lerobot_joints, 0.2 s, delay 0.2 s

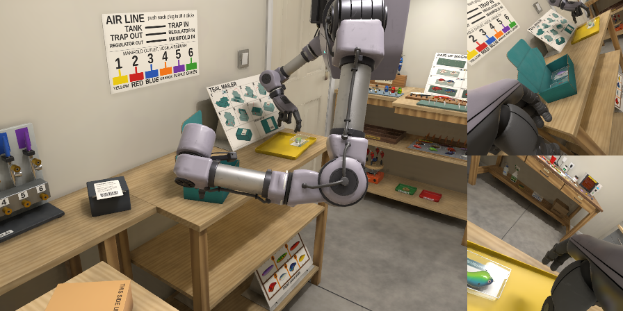R joints -37 73 79 -84 84 19, 158 -529 105, 1 0 -100, -78 63 -1, 83, tips 15 -2 125, 25 96 125, 5 96 125, -11 40 66, -27 38 59. L joints -1 30 99 -108 80 110, 391 209 163, 4 -14 -99, -29 95 -14, 31, tips 15 -23 125, 23 -70 126, 5 -70 125, -11 -40 66, -27 -38 59. Torso joints 776. Base. Camera 186 1119 638, 12 -92 -38, -99 -13 0
{"right_j1.pos": -37.4, "right_j2.pos": 72.9, "right_j3.pos": 78.6, "right_j4.pos": -83.5, "right_j5.pos": 84.3, "right_j6.pos": 18.6, "right_grip.pos": 86, "right_thumb_x.pos": 15.0, "right_thumb_y.pos": -2.2, "right_thumb_z.pos": 124.6, "right_index_x.pos": 25.0, "right_index_y.pos": 95.9, "right_index_z.pos": 125.3, "right_middle_x.pos": 5.0, "right_middle_y.pos": 95.8, "right_middle_z.pos": 125.2, "right_ring_x.pos": -11.3, "right_ring_y.pos": 40.3, "right_ring_z.pos": 65.8, "right_little_x.pos": -27.1, "right_little_y.pos": 37.9, "right_little_z.pos": 59.4, "left_j1.pos": -1.0, "left_j2.pos": 29.7, "left_j3.pos": 98.8, "left_j4.pos": -107.9, "left_j5.pos": 79.9, "left_j6.pos": 110.1, "left_grip.pos": 33, "left_thumb_x.pos": 14.7, "left_thumb_y.pos": -23.3, "left_thumb_z.pos": 124.7, "left_index_x.pos": 22.5, "left_index_y.pos": -69.7, "left_index_z.pos": 125.6, "left_middle_x.pos": 5.0, "left_middle_y.pos": -69.8, "left_middle_z.pos": 125.2, "left_ring_x.pos": -11.3, "left_ring_y.pos": -40.2, "left_ring_z.pos": 65.8, "left_little_x.pos": -27.1, "left_little_y.pos": -37.8, "left_little_z.pos": 59.0, "t1.pos": 776.5, "forward.pos": 0.0, "left.pos": 0.0, "turn_left.pos": 0.0}

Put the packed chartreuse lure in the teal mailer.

{"right_j1.pos": -41.5, "right_j2.pos": 72.7, "right_j3.pos": 69.6, "right_j4.pos": -88.6, "right_j5.pos": 82.4, "right_j6.pos": -0.2, "right_grip.pos": 87, "right_thumb_x.pos": 14.9, "right_thumb_y.pos": -2.2, "right_thumb_z.pos": 124.6, "right_index_x.pos": 25.0, "right_index_y.pos": 96.0, "right_index_z.pos": 125.2, "right_middle_x.pos": 5.0, "right_middle_y.pos": 95.9, "right_middle_z.pos": 125.2, "right_ring_x.pos": -11.6, "right_ring_y.pos": 40.8, "right_ring_z.pos": 65.4, "right_little_x.pos": -27.4, "right_little_y.pos": 37.8, "right_little_z.pos": 59.4, "left_j1.pos": -0.9, "left_j2.pos": 29.7, "left_j3.pos": 98.8, "left_j4.pos": -108.0, "left_j5.pos": 79.9, "left_j6.pos": 110.1, "left_grip.pos": 33, "left_thumb_x.pos": 14.7, "left_thumb_y.pos": -23.4, "left_thumb_z.pos": 124.7, "left_index_x.pos": 22.0, "left_index_y.pos": -69.8, "left_index_z.pos": 125.5, "left_middle_x.pos": 5.0, "left_middle_y.pos": -69.8, "left_middle_z.pos": 125.1, "left_ring_x.pos": -11.4, "left_ring_y.pos": -40.2, "left_ring_z.pos": 65.9, "left_little_x.pos": -27.2, "left_little_y.pos": -38.1, "left_little_z.pos": 59.1, "t1.pos": 776.4, "forward.pos": 0.0, "left.pos": 0.0, "turn_left.pos": 0.0}
